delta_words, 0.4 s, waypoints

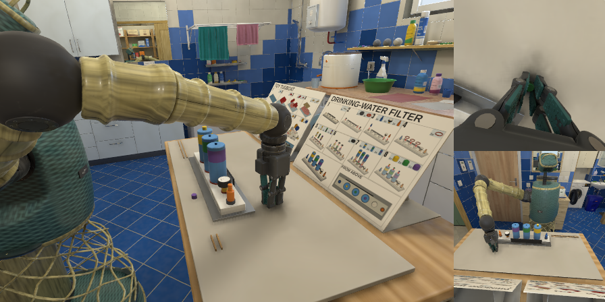R 110 398 614, 0 100 1, 49 0 -87, 12. Base. Camera 431, -2 37 93, 100 5 0

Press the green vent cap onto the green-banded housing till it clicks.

R up 11 away 1 close 5 B500500500
